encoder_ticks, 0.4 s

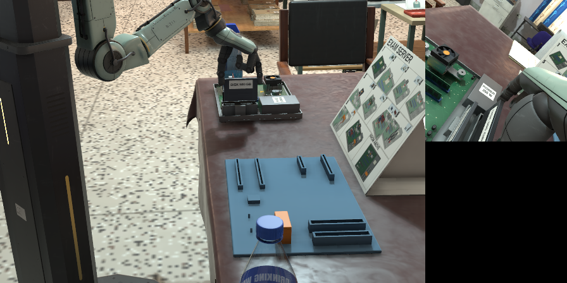R joints -2 -5 116 -25 -83 40, 520 -60 896, 1 -1 -100, 75 -67 1, 64, tips 20 0 149, 19 113 151, 8 54 76, -13 51 68. Torso joints 730. Base. Camera -669 -1157 1398, 64 66 -40, 71 -70 -2
2028,1990,3370,1760,1109,2506,64,20,0,149,19,113,151,8,54,76,-13,51,68,730,0,0,2048

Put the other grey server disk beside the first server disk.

2032,1981,3370,1768,1126,2502,49,21,27,149,21,87,151,8,53,76,-13,50,68,730,0,0,2048
